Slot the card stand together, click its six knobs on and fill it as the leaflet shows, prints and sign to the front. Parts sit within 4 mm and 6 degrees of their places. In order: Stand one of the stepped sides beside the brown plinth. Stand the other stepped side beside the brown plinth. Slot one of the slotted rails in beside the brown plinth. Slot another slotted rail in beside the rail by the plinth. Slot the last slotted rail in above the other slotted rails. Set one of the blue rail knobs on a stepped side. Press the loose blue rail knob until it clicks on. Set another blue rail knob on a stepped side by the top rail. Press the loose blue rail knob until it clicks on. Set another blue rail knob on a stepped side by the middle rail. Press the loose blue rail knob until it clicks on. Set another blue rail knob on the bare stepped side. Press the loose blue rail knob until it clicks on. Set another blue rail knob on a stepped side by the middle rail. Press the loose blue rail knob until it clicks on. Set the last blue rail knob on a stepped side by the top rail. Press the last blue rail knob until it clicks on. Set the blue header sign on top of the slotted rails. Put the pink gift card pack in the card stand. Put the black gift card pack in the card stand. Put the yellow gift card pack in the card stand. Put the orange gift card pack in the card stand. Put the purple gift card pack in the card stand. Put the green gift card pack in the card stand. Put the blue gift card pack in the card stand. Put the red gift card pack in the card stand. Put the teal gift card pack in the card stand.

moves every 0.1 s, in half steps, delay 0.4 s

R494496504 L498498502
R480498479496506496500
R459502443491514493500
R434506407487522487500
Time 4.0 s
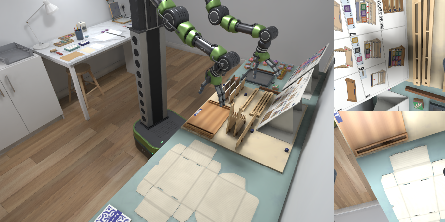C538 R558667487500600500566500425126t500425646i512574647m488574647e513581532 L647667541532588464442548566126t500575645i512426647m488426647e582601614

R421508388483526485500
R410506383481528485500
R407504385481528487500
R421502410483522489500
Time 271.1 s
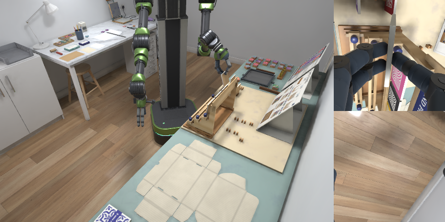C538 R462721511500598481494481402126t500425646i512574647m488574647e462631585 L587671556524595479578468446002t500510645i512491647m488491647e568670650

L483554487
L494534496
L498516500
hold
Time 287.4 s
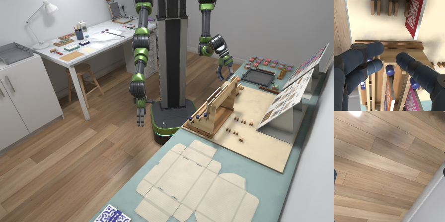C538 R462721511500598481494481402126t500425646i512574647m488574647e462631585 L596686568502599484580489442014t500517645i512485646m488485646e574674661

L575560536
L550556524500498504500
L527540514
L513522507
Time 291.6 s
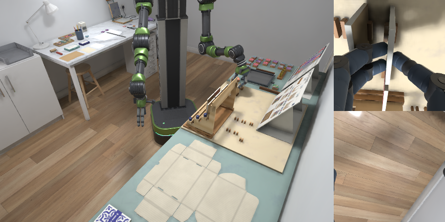C538 R462721511500598481494481402126t500425646i512574647m488574647e462631585 L623709580490598486581500442002t500510645i512491646m488491647e577676674

L498404500
L498380500
L496362498
L496354498500500500500
L492350495
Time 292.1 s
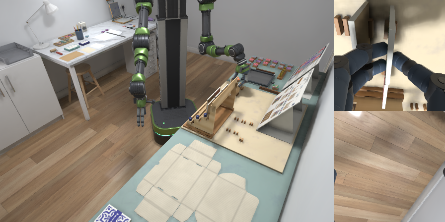C538 R462721511500598481494481402126t500425646i512574647m488574647e462631585 L623706580490598486581500442002t500510645i512491646m488491647e578676673

L489350493498500500500
L483352487498500498500
L479354484
L466362471498500496500
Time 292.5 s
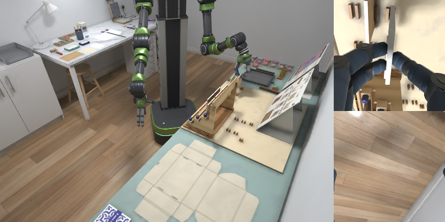C538 R462721511500598481494481402126t500425646i512574647m488574647e462631585 L623686580490598485581499442002t500510645i512491646m488491647e581675666

L450374456496500494500
L429408437493500493500
L409442421491500491500
L397470410489500489500
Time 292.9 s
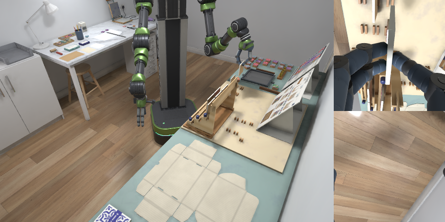C538 R462721511500598481494481402126t500425646i512574647m488574647e462631585 L621663578491598484581498442002t500510645i512491646m488491647e587670652

L392484402487500489500
L390490400487500489500
L390492400487500489500
L390492400487502487500
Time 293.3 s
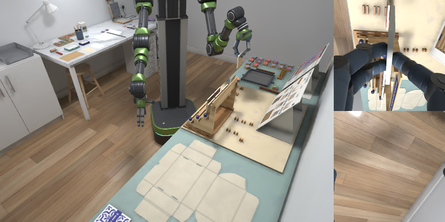C538 R462721511500598481494481402126t500425646i512574647m488574647e462631585 L611647569495598482581493442002t500510645i512491646m488491647e586663638

L390492402487502487500
L390492402487502487500
L390492402487500487500
L392490400485500487500
